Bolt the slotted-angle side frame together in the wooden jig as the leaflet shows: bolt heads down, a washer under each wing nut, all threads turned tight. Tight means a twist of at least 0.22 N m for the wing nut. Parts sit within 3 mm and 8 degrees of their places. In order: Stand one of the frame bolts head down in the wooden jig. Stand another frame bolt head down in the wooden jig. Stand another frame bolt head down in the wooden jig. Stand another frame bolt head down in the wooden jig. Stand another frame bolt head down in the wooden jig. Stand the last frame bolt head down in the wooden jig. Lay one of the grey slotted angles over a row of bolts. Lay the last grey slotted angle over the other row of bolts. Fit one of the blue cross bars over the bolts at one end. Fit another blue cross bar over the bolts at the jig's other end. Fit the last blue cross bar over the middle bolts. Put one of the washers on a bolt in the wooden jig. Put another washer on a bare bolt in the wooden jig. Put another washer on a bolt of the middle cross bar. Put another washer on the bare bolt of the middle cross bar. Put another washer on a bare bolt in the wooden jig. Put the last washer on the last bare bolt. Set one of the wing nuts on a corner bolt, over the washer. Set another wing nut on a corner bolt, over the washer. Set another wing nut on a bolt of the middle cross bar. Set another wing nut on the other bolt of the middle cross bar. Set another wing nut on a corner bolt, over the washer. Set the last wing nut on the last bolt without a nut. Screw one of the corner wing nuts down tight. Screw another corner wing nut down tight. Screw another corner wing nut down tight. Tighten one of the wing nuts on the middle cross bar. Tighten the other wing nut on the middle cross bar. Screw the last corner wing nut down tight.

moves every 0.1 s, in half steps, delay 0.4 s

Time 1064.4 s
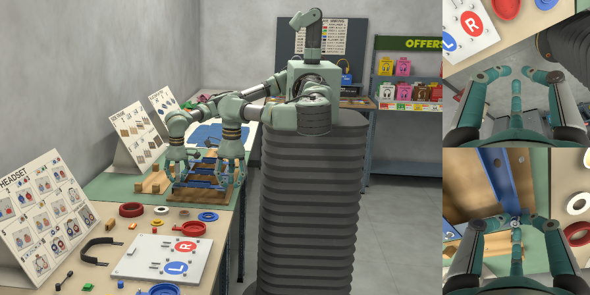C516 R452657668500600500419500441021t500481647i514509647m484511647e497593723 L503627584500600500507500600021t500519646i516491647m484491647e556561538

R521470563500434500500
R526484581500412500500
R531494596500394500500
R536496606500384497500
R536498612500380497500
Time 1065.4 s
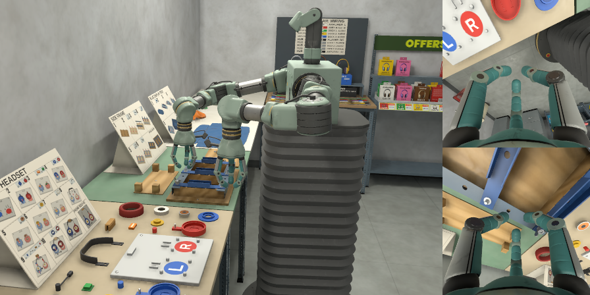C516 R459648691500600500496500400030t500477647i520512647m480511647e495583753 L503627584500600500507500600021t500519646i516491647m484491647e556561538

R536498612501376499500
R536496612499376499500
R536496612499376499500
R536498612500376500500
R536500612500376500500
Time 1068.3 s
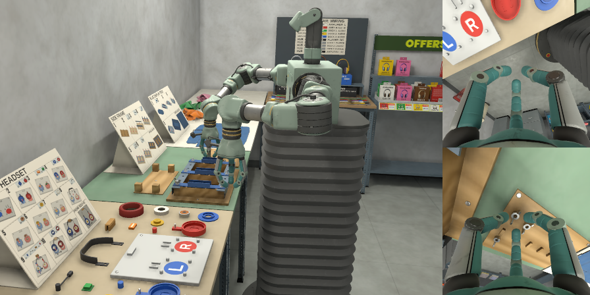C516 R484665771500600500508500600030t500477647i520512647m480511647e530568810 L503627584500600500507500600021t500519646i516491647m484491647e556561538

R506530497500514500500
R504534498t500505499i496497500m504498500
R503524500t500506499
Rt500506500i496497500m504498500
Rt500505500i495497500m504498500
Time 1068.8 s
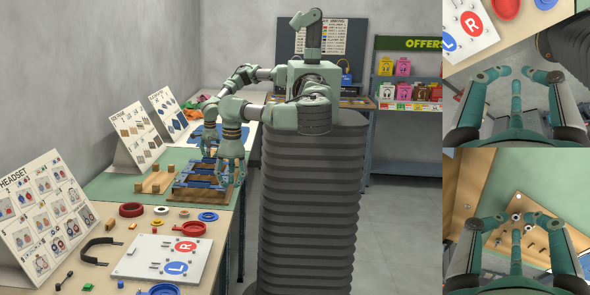C516 R484666771500600500514500599030t500477647i520512647m480511647e529569810 L503627584500600500507500600021t500519646i516491647m484491647e556561538

R503500500t500504500m504498500
Rt500505500i495497500m504497500
Rt500500499i499499500m505497500
Rt500500499m505497499
Rm506496499
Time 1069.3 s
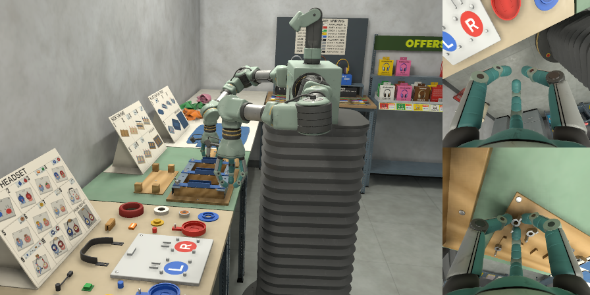C516 R484671771500600500516500599018t500484647i515509647m485509647e529572809 L503627584500600500507500600021t500519646i516491647m484491647e556561538

Rm506496499
Rt500503499i495497498m504497498
Rt500504498i494497497
hold
hold
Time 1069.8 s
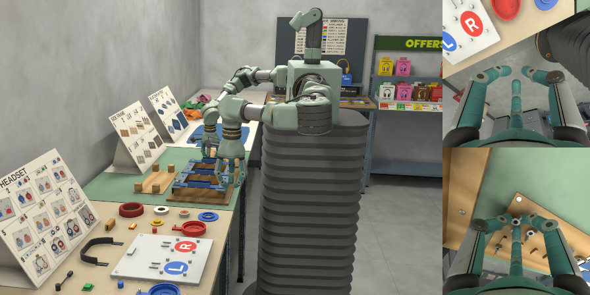C516 R484670771500600500516500599015t500483647i514508647m489507647e529572809 L503627584500600500507500600021t500519646i516491647m484491647e556561538

R503496500
R503478500t500503499
R503454497
R502428486499492501500e502458504
R503416467500482500500i496496498m504499498e491448498 Le494498500
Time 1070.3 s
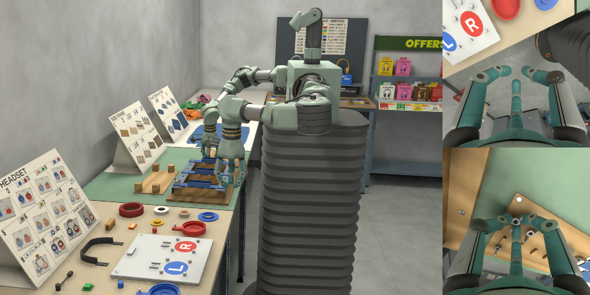C516 R484671771500600500516500599013t500484646i513508647m489506647e528572809 L503627584500600500507500600021t500519646i516491647m484491647e556561538

R503416435500464500500
R505428406500448500500
R503440378500432500500
R504454365500424500500
R505474355500418500500
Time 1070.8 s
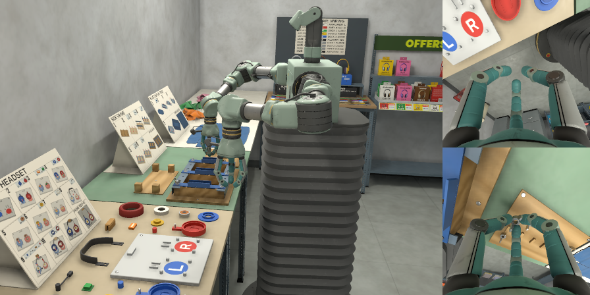C516 R484658767499600500509500600013t500484646i513507647m489506647e529566810 L503626584500600500507500600021t500519646i516491647m484491647e556560538

R507486351500416500500
R508494350500414500500
R512498351499416499500
R516498352499416499500
R524498353499416499500
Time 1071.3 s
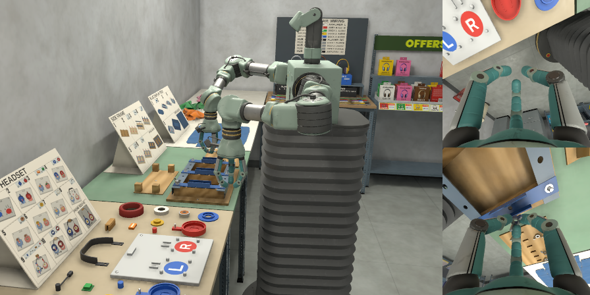C516 R485648739500600500455500589013t500484646i513507647m489506646e515558798 L503627584500600500507500600021t500519646i516491647m484491647e556561538

R528498354500416500500
R531498354499416501500
R531498354497416500500
R531500357497416500500t500504499i496496498m502499499
R531508366500422500500
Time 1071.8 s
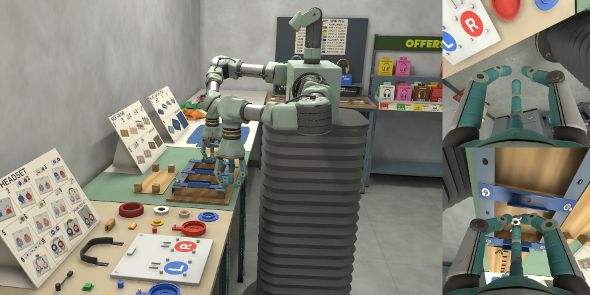C516 R488648705500600500410500543013t500484646i513507647m490506646e498557770 L503627584500600500507500600021t500519646i516491647m484491647e556561538

R527514379500428500500
R523516404500444500500
R516512433497460500500
R510506466497478500500
hold
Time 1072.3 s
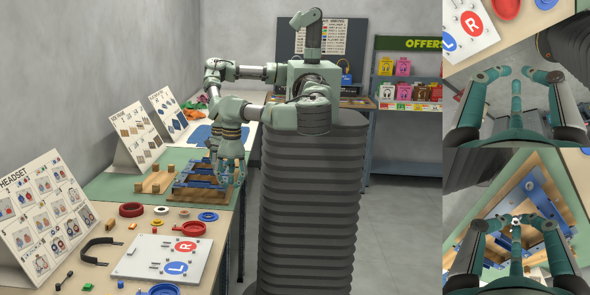C516 R494649673500600501402500480013t500484647i513507647m489507647e491556738 L503627584500600500507500600021t500519646i516491647m484491647e556561538

hold
hold
hold
hold
hold
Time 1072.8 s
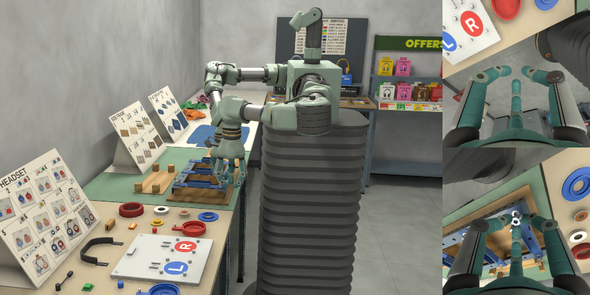C516 R497651661500600500409500457013t500484647i513507647m489507647e491558723 L503627584500600500507500600021t500519646i516491647m484491647e555561538

hold
R502498504
hold
hold
hold
R501506501
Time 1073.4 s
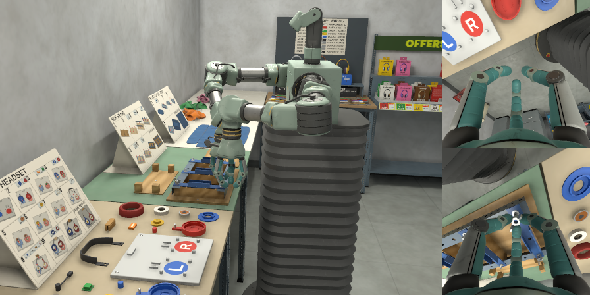C516 R497651661500600500409500458013t500484647i513507647m489507647e491558723 L503627584500600500507500600021t500519646i516491647m484491647e555561538

R500514500
R501520501
R501518501
hold
R501504501
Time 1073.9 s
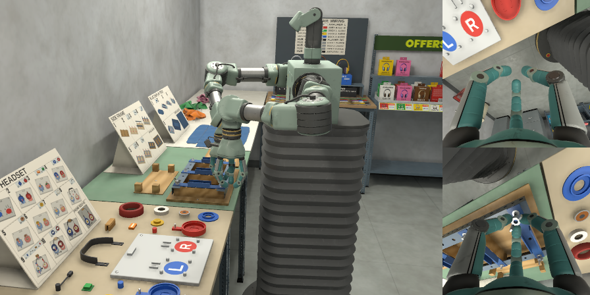C516 R496652661500600500409500458013t500484647i513507647m489507647e491558723 L503627584500600500507500600021t500519646i516491647m484491647e555561538

hold
hold
hold
R503502503
R503506503500508500500
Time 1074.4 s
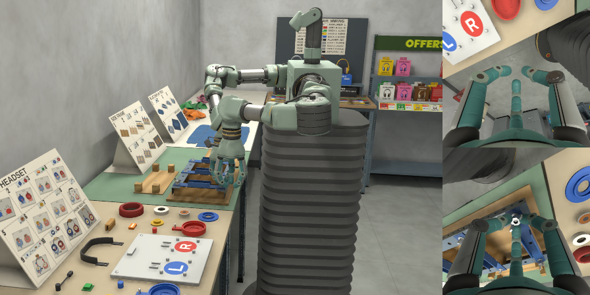C516 R496655661500600500409500458013t500484647i513507647m489507647e491561722 L503627584500600500507500600021t500519646i516491647m484491647e555561538

R503506503500548500500
R503502503500594500500
R504498504500624500500
R504498504501636501500t500504498m501496499
R504500504501638501500
R504500504500638500500
R507500504499638501500i495498498
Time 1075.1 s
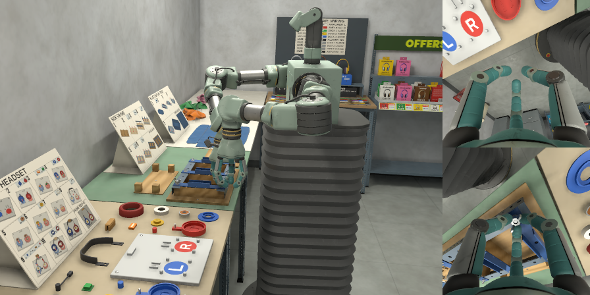C516 R496657661501600500402500482014t500484647i513506647m490508647e491563723 L503627584500600500507500600021t500519646i516491647m484491647e555561538

R507498504499640501500e504546517
R507498501500640500500e505548513
R507498501500640500500
R506498500500638500500
R506498500500638500500
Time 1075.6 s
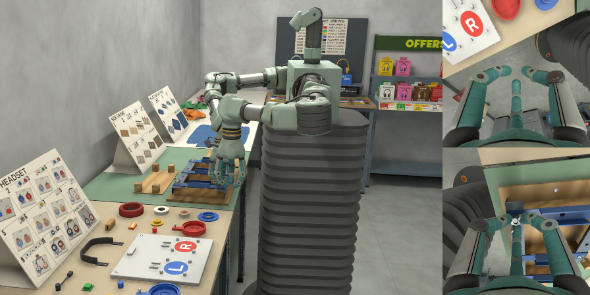C516 R497657662500600500436500577014t500484647i513506647m489508647e491571727 L503627584500600500507500600021t500519646i516491647m484491647e555561538

R506500500500638500500e512552505
R506500500500638500500
R504498498500638500500
R504498498500640500500i495499498m501496499
R503498497500640500500
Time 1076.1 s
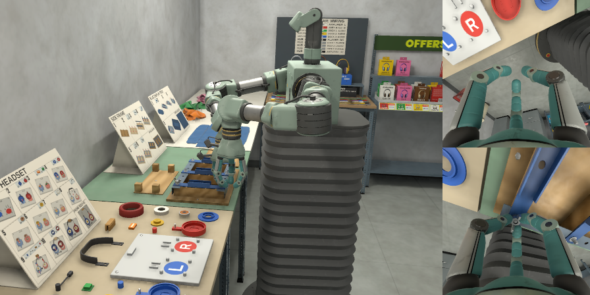C516 R497657662500600500537500593014t500484647i513506647m490507647e493581730 L503627584500600500507500600021t500519646i516491647m484491647e556561538

R503500497500638500500e521556495
R503500497500638500500
R501498499500638500500
R500498500500636500500e517538494
R500498500500634500500e511524494
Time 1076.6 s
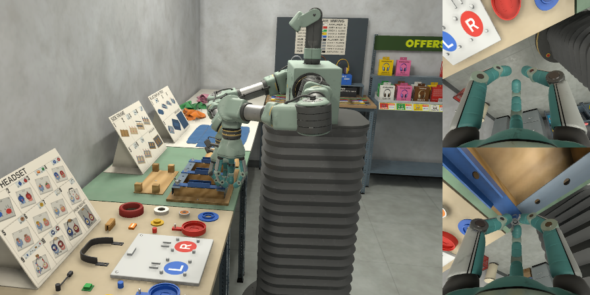C516 R498657661500600500599500511014t500483647i513506647m489507647e496592731 L503627584500600500507500600021t500519646i516491647m484491647e556561538

R500500500500632500500e504508493
R500498500500632500500
R499498501500634500500
R500498503500634500500
R500498503500600500500
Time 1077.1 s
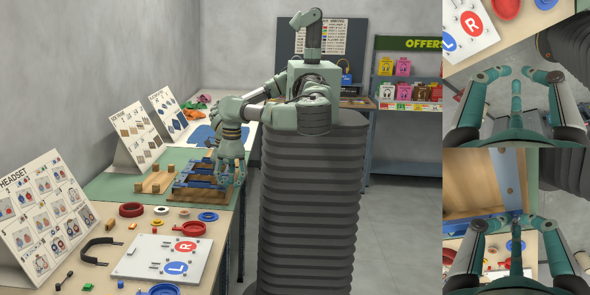C516 R497657661500600500558500419014t500483647i513506647m489507647e500601731 L503627584500600500507500600021t500519646i516491647m484491647e556561538

R501500501500554500500
hold
hold
hold
Rt500503499i498500499m501497499
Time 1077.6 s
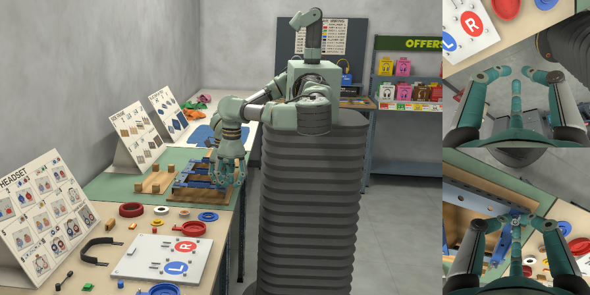C516 R496657661500600500465500406014t500483647i512506647m489507647e503607730 L503627584500600500507500600021t500519646i516491647m484491647e555561538

Rt500501500i499500500m500499500
Rt500499500i501501500m499501500
Rt500497500i502501500m498501500
Rt500497500i503502500m497502500
hold
Rt500500499i503502500m496502500
Rt500501500
R503488503t500497500i504503500m495503500
R502470504t500497500
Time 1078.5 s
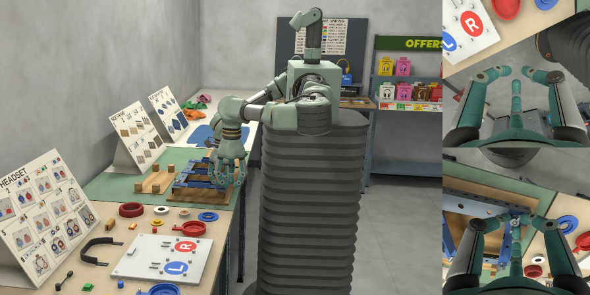C516 R496657661500600500458500409018t500480647i514507647m487508647e503608730 L503627584500600500507500600021t500519646i516491647m484491647e555561538

R500454511500494500500i503502500
R498448528500480500500
R498456552500460500500
R496474584500436500500e477448584
R495488612500416500500e483442613
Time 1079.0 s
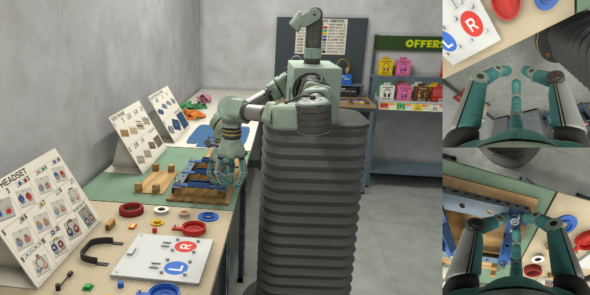C516 R497655661500600500458500409028t500478647i518510647m482511647e503607730 L503627584500600500507500600021t500519646i516491647m484491647e555561538

R494496633500400500500e493438632
R493496643500392500500e509444638
R493498646501388499500
R492498648501386499500
R492498648501384499500
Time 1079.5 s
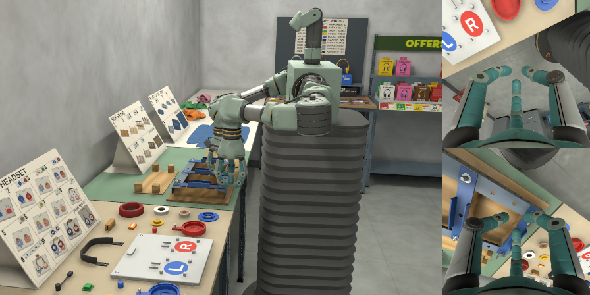C516 R495648674500600500492500400030t500477647i520511647m480512647e498597744 L503627584500600500507500600021t500519646i516491647m484491647e555561538

R493498649500384500500
R493496649500386500500
R493496649500386500500
R492496648501386499500
R492502648501384499500
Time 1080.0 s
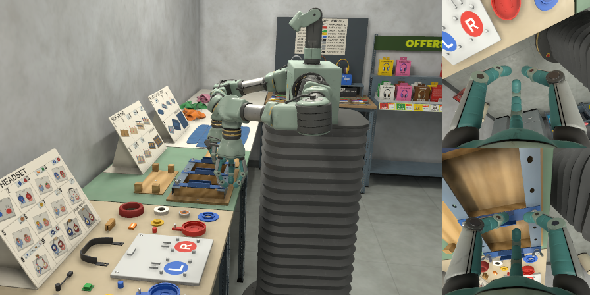C516 R493648706500600500571500429030t500477647i520511647m480512647e503584776 L503627584500600500507500600021t500519646i516491647m484491647e556561538

R491512646500386500500
R493526643500388500500
R493542638500392500500
R494556630500398500500
R494560619500406500500
